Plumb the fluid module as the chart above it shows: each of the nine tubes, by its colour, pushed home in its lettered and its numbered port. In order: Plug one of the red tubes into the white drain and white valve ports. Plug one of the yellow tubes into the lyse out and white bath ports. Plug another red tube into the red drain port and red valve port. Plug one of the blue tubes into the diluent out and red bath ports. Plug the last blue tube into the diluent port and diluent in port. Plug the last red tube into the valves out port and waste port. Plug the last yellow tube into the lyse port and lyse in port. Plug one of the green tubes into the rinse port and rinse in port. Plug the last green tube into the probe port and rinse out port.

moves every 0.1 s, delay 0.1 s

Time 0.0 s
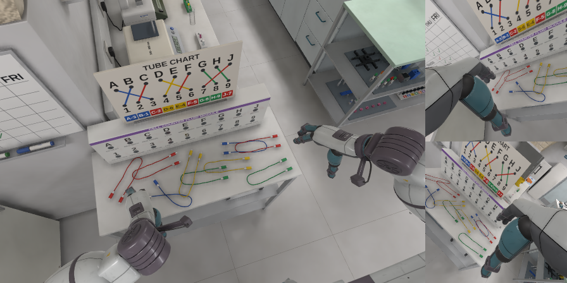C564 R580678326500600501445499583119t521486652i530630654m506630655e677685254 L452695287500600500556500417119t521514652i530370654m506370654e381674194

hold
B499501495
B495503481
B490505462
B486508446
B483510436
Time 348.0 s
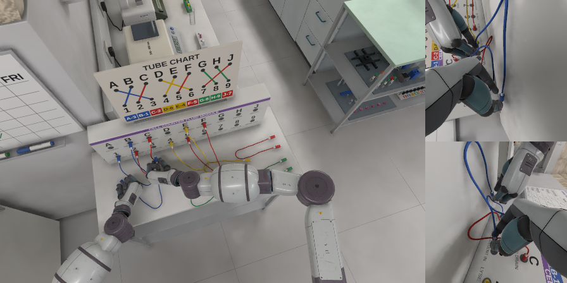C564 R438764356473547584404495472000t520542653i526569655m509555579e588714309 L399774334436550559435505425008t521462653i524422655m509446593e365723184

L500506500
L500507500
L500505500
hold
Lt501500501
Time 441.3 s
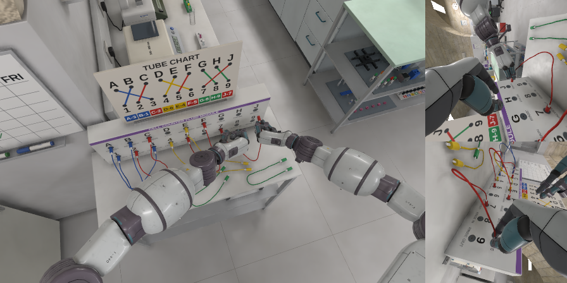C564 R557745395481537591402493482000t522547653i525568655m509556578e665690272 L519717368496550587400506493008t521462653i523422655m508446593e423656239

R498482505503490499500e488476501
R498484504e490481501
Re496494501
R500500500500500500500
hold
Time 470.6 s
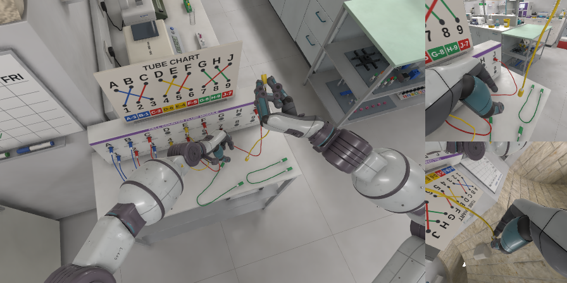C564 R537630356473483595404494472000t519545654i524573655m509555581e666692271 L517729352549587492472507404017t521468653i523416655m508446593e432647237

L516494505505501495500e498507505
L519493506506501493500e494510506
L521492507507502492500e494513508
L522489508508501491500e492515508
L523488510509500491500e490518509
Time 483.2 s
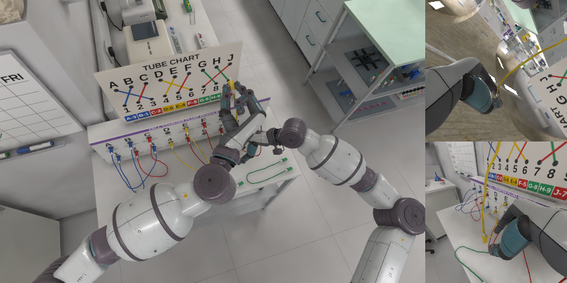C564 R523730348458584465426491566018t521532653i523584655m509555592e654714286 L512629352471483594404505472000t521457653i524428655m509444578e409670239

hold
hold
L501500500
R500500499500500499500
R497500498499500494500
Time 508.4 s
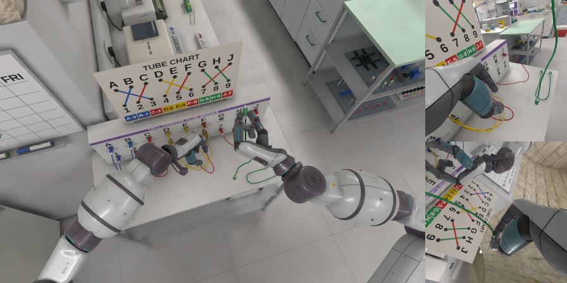C564 R526652351487490599401490486000t521544652i525572655m509556579e663693274 L493726348538592494463510408017t521468653i523416655m509446593e397684234

R499444511506491498500e492493505 L535505512491493493500
R499449510505491499500e491492505 L531504511492493494500
R499458507504493499500e491495506 L525504509493494495500
R500474504503496500500 L515501505496497497500
L506500502499499498500
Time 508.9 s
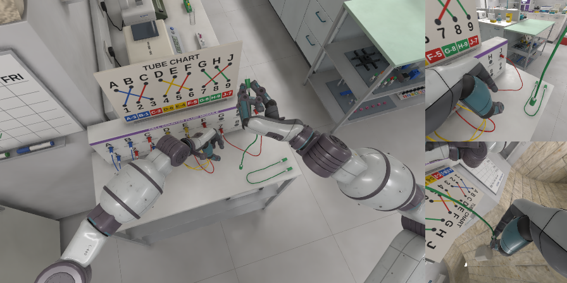C564 R526629355474483595404494472000t521544652i525572655m509556579e658689277 L507728353548587486473500404017t521468653i523416655m509446593e406683243

hold
Rt502508498i501492498m500500499
R500500500t501504499i500495499
Rm500499501
Rt501505499
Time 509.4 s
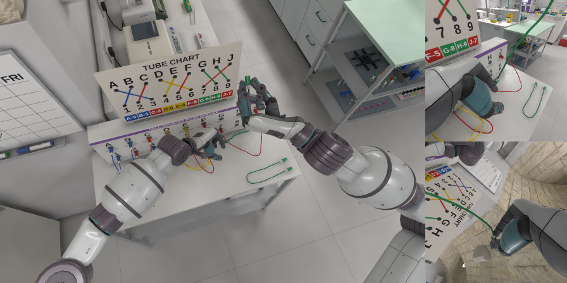C564 R526629355474483595404494472001t522543653i524572655m509556578e658689277 L507728353548586487473500404017t521468653i523416655m509446593e406683242

R500501500
R500501500
hold
hold
hold
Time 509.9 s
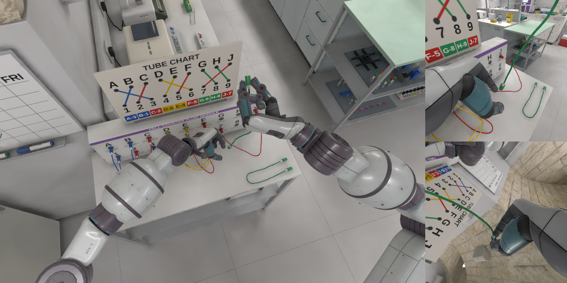C564 R526629355474483595404494472000t521543653i524572655m509555580e659689277 L507728353548587487473500404017t521468653i523416655m509446593e406683242

hold
hold
hold
L510503501
L519506502
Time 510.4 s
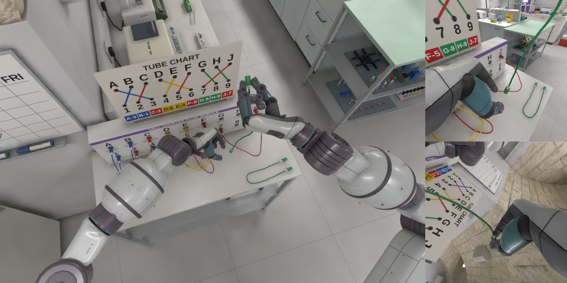C564 R526629355474483595404494472000t521543653i524572655m509555580e659689277 L507728353548586487473500404017t521468653i523416655m509446593e406683242

L518506502
hold
hold
hold
hold
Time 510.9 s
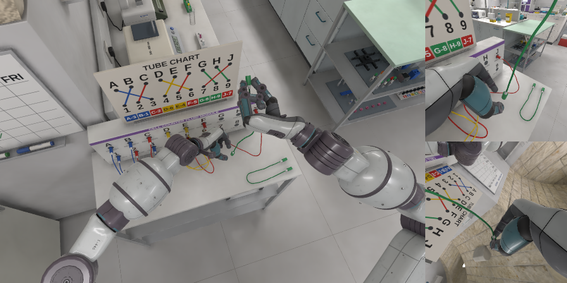C564 R526629355474483595404494472000t521543653i524572655m509555580e659689277 L513730354548587487473500404017t521468653i523416655m509446593e409683245

hold
hold
L504500498502500504500
L508499495504500508500e510476496
L511498493505500510500
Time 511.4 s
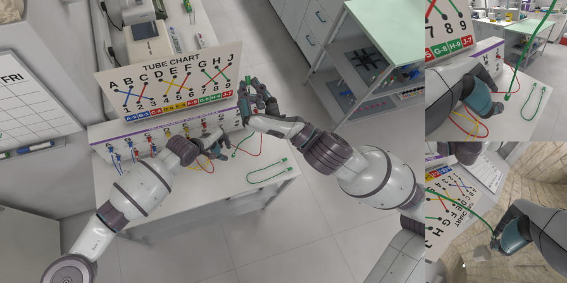C564 R526629355474483595404494472000t521543653i524572655m509555580e659689277 L514730353544589489473501404017t521468653i523416655m509446593e410679245

L509498493505500509500
L505500496503500506500
hold
L499501501
hold
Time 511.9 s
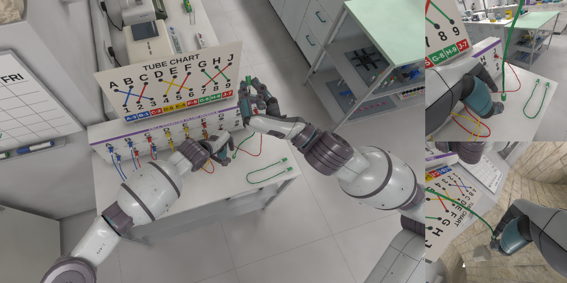C564 R526629355474483595404494472000t521543653i524572655m509555580e659689277 L516730351536593493473503404017t521468653i523416655m509446593e414672243

hold
hold
hold
L501500500
hold
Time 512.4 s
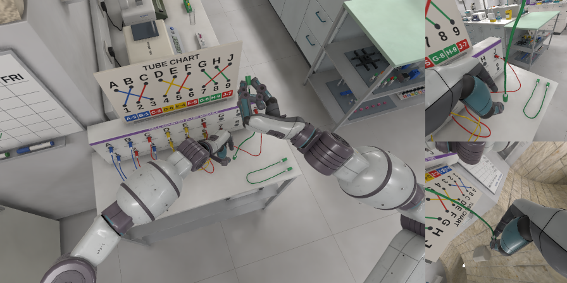C564 R526629355474483595404494472000t521543653i524572655m509555580e659689277 L516729351536593493473503404017t521468653i523416655m509446593e414672244

hold
hold
hold
L501500499499500500500t500499500i500501500
L511504495494499499500t500495500i501504500
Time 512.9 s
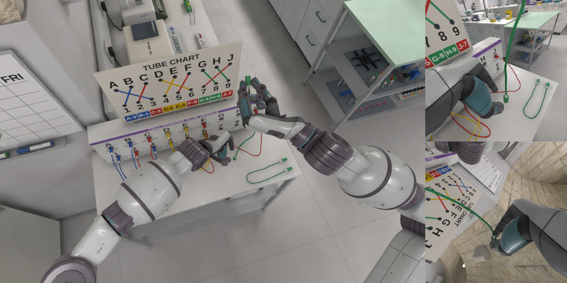C564 R526629355474483595404494472000t521543653i524572655m509555580e659689277 L516729351536593493473503404016t521468653i523416655m509446593e414672244

L520507492490499499500t500494500i501506500
L517507494491499500500i501506500
L508503498t500496500i500505500
Lt500496500i500505500
Lt500496500i501505500
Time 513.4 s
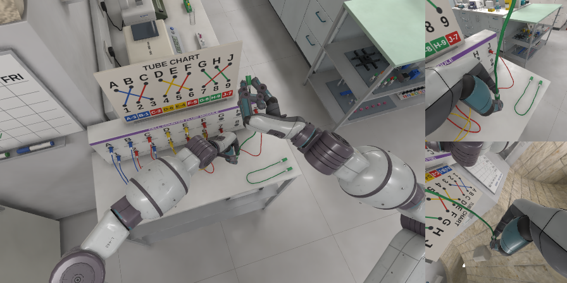C564 R526629355474483595404494472000t521543653i524572655m509555580e659689277 L522732349537592483474493404006t522461653i524423655m509446593e418673247

Lt500496500i501506500
Lt500496500i501506500
Lt500498499i500503499
Lt501494498i501506497m500500497
Lt501490497i502509496m500501496
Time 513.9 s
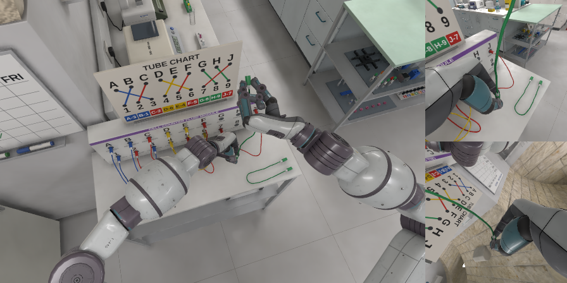C564 R526629355474483595404494472000t521543653i524572655m509555580e659689277 L522731349537592484474493404002t522459653i524428655m509446593e418673247

Lm500501496
Lt501490497i501510497m500500496
Lm500500496
Lm500500496
L499500501m500500496
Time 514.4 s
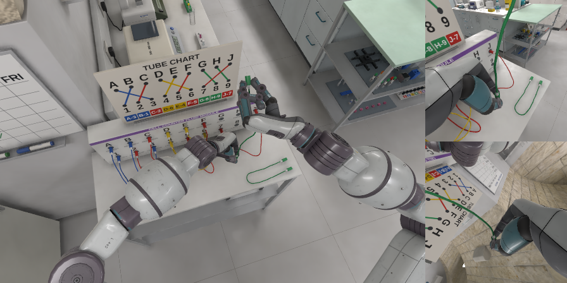C564 R526629355474483595404494472000t521543653i524572655m509555580e659689277 L522731349537592484474493404000t522457653i524428655m509446586e418673247

hold
Lm500500496
hold
hold
Lt500495499i501505499
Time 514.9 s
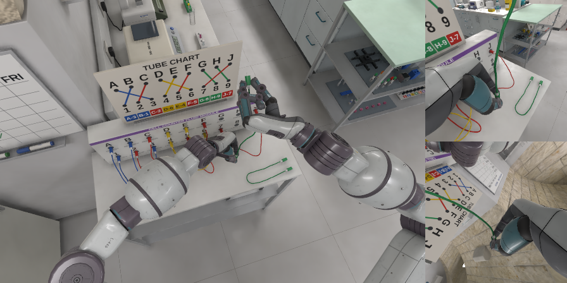C564 R526629355474483595404494472000t521543653i524572655m509555580e659689277 L522731349537591484474493404000t522457653i524428655m509446581e418673247

Lt500501500i500501500m500500502
Li500499500
Lt500501500
Li500499500
Lt500501500i500499500
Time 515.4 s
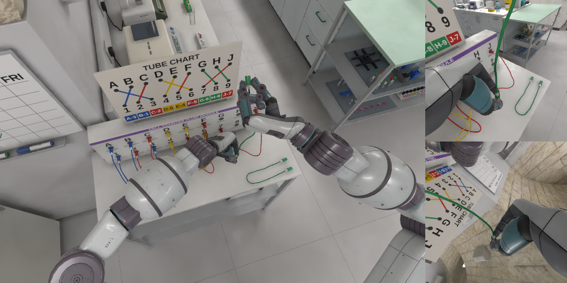C564 R526629355474483595404494472000t521543653i524572655m509555580e659689277 L522731349537592484474493404002t522459653i524426655m509446582e418673247

Lt500505500i499495500
Lt500509500i498490499m500500503
Lt500508500
Li499494500m500500508
hold
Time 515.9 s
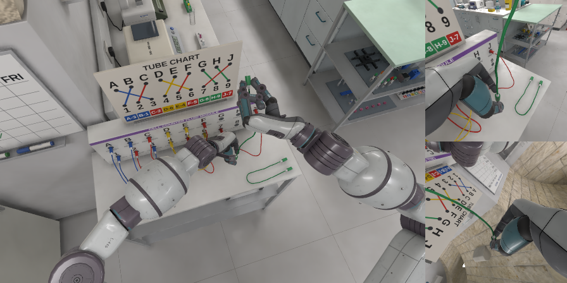C564 R526629355474483595404494472000t521543653i524572655m509555580e659689277 L522731349537592484474493404016t521468653i523416654m509447587e418673247

Lm500499506
L499500500
L495500501
L490499502
L484498504e494502497
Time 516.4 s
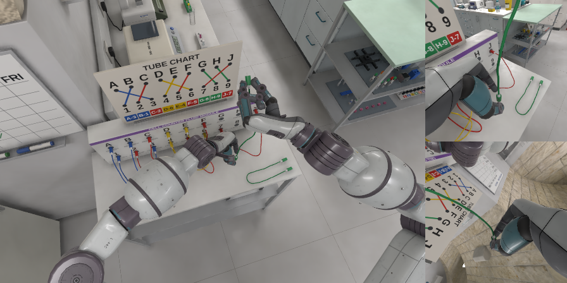C564 R526629355474483595404494472000t521543653i524572655m509555580e659689277 L520731349537592484474493404017t521468653i523415655m509446592e417674247

L484498505e495501497
L489499504
L495500502
hold
hold
